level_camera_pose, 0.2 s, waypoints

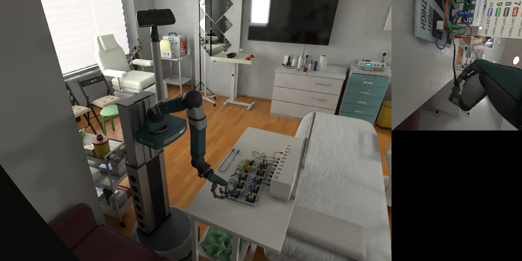R 112 969 971, 4 64 -77, 100 -3 2, 1, tips 18 35 106, 19 58 107, 7 44 65. Base. Camera 1915, -1 49 87, 100 3 0
R528742493504564423600497502001t500500500i500500500m500500500 B500500500

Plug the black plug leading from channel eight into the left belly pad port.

R540737490508571430599485496000t501504498i501496498m500501498
